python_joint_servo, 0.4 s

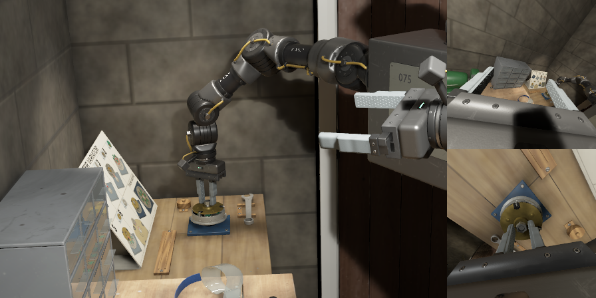R joints 21 92 -68 71 -45 15 -133, 222 -771 87, 0 0 -100, 49 -87 0, 28. L joints 56 59 -15 124 -49 14 -70, 505 215 596, 44 -89 -7, -87 -45 22, 110. Torso joints 905. Base. Camera 1101 949 865, -46 -83 -31, -87 50 -6
right.servo_j([0.368, 1.607, -1.191, 1.244, -0.786, 0.267, -2.327])
right.gripper.move(0.028)
left.servo_j([0.982, 1.023, -0.269, 2.164, -0.855, 0.237, -1.224])
left.gripper.move(0.110)
torso.move(0.905)
base.move(0.000, 0.000, 0.000)

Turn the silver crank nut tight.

right.servo_j([0.368, 1.607, -1.190, 1.242, -0.787, 0.267, -2.328])
right.gripper.move(0.000)
